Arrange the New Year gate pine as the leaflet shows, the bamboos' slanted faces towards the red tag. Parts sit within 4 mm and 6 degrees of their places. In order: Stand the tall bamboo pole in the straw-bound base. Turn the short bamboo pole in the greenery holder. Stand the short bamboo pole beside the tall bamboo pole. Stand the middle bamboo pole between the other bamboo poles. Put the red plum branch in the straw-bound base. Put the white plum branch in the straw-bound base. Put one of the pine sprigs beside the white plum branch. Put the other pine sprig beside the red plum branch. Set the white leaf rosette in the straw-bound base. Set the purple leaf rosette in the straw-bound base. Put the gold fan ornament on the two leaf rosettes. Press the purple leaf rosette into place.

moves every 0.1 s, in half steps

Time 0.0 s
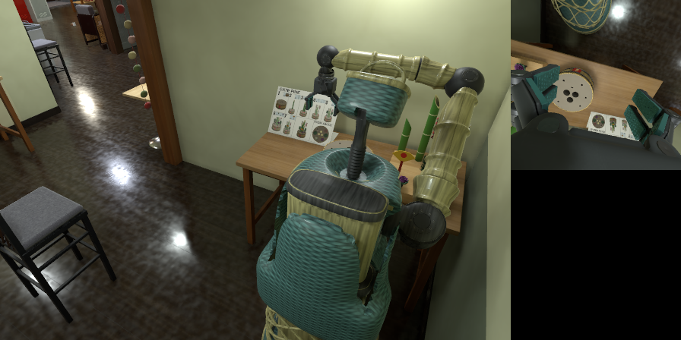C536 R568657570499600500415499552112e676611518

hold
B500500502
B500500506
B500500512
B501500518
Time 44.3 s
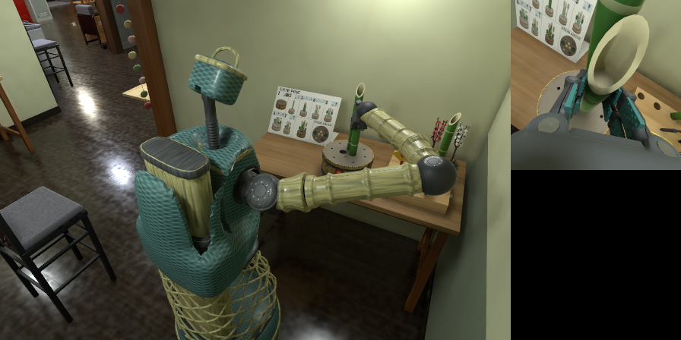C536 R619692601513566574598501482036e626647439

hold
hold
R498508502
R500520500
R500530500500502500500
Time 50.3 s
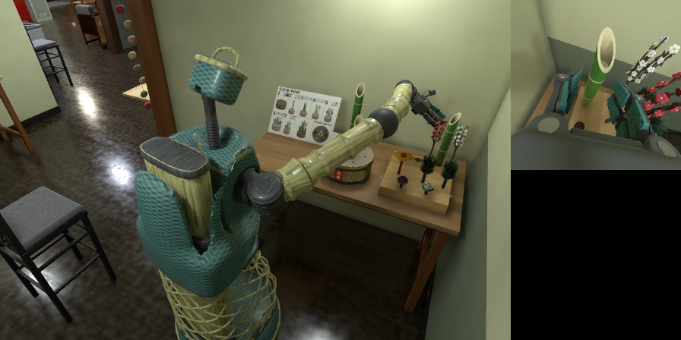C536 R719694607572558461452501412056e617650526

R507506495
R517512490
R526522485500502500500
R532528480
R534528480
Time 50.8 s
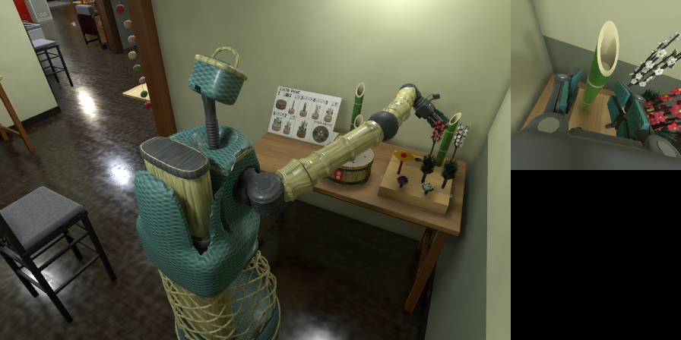C536 R724698604571558460451500413056e618654526

R532524482
R525518487
R515512490
R507504491
hold
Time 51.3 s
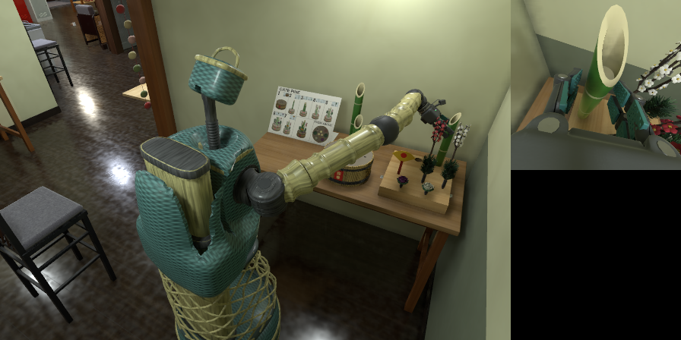C536 R731703600571558460451500413056e619658526

R500498500
R500498502500502500470
hold
hold
hold
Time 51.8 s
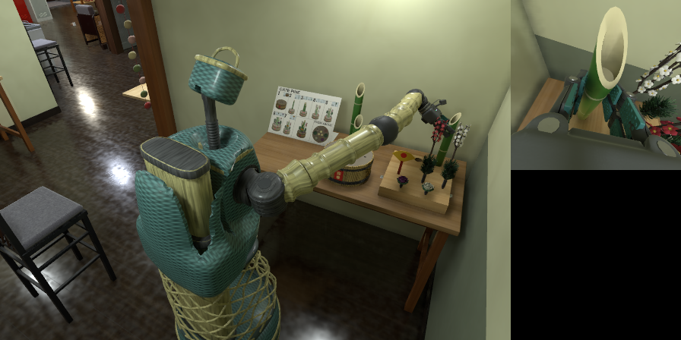C536 R731703600571558459450501413037e619659527

R496500502
hold
hold
hold
R498486500
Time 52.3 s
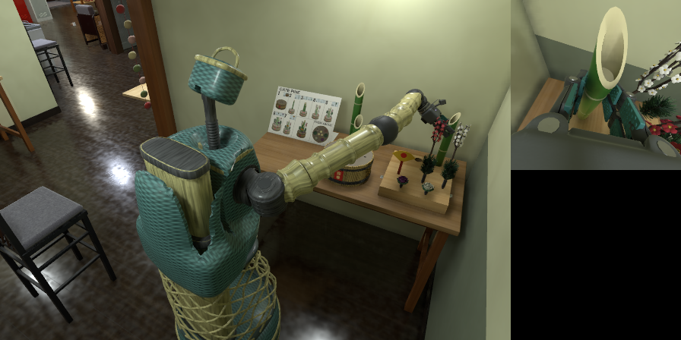C536 R731703600571558459450500413037e619659527

R498470500
R498444500
R496426501
R494416499500498498500
R488416500500496498500
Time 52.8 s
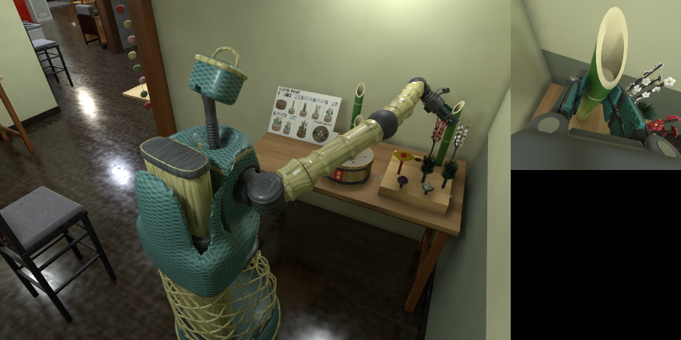C536 R730686600572557460451501413037e617652527

R470420500500490500500
R446426503500482500500
R422426504500474500500
R404426502500470500500
R395432497500472502500
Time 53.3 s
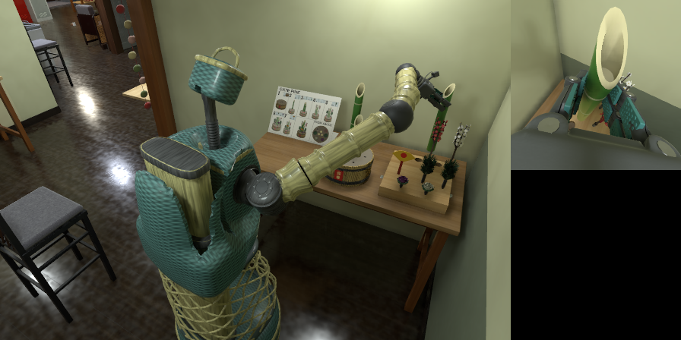C536 R711666601579557477471501404037e618633506

R390438494500474502500e502452409
R386446491500478502500
R383456487500480502500
R381464485500482500500
R379472481498484500500
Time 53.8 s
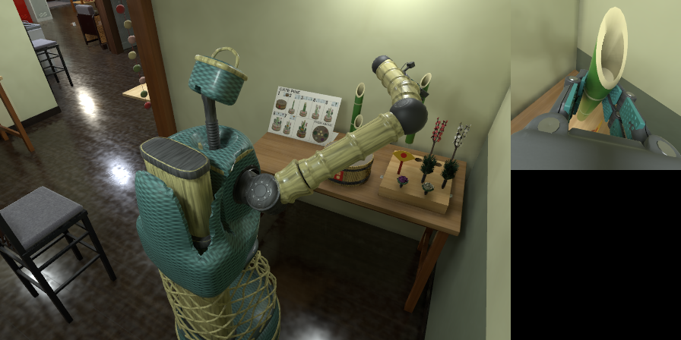C536 R682654598582556493490501400037e617621484

R376482478498488502500
R378492477500492502500
R378498475500494502500
R377504471498496502500
R377512469498498500500
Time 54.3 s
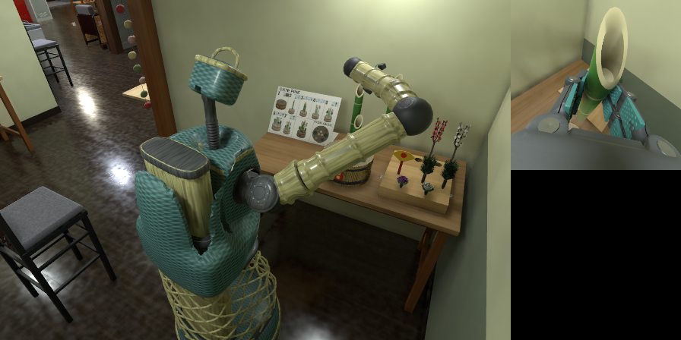C536 R645652591582557500500501400037e615615472

R379518469
R380520473500498502500e475464495
R382522477e468454502
R388526492498494502500
R405532512498488500500
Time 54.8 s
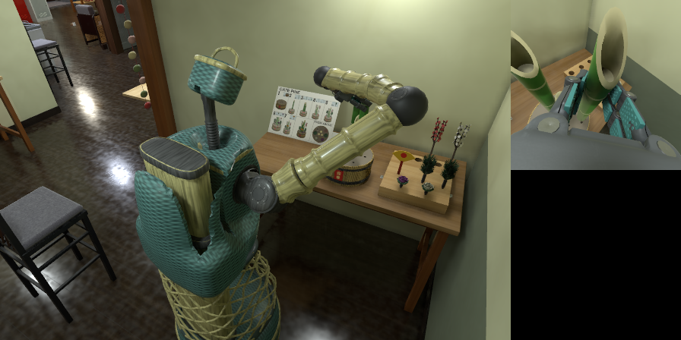C536 R613658586582557504505501400037e609607472

R430534533498482500500
R452532551500478502500
R475530570500472502500
R494530579500470500500
R505526570500474500500
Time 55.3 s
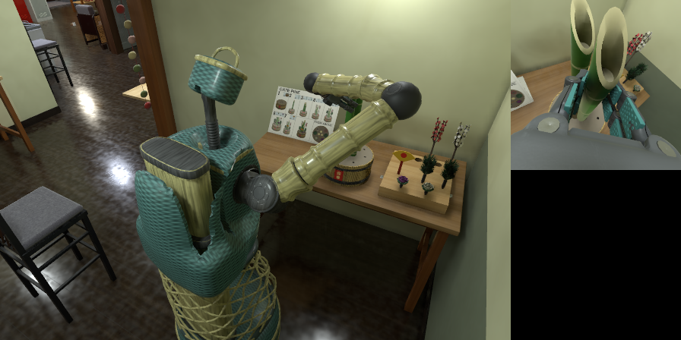C536 R605667602579557522527500404036e608607482

R509520551500482500500
R506516528502490500500
R504516512500494500500
R502510504
hold
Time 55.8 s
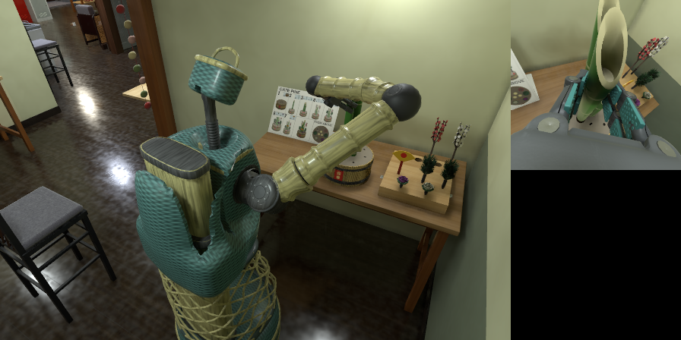C536 R607670608577557528534500406036e610610485

hold
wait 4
R496502499
R494504497
R494506497
R496508499
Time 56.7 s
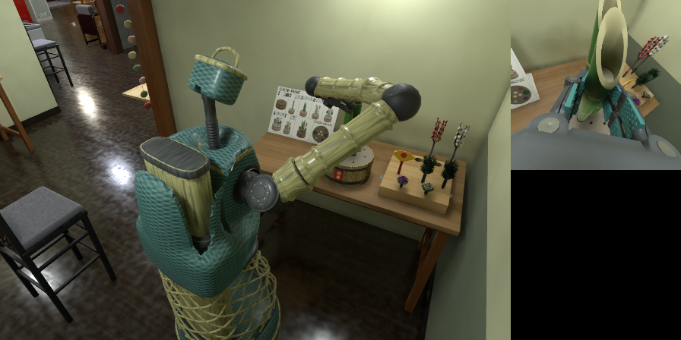C536 R606671607577557528534500406036e610610485

R498510500
R498512500
R498512500
R498508500
R498504500
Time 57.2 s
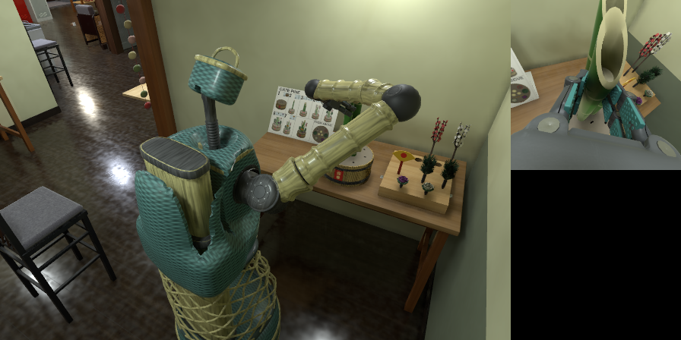C536 R606674607577557528534500406036e610611486

R498500500
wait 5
R500500500
hold
hold
R500506500
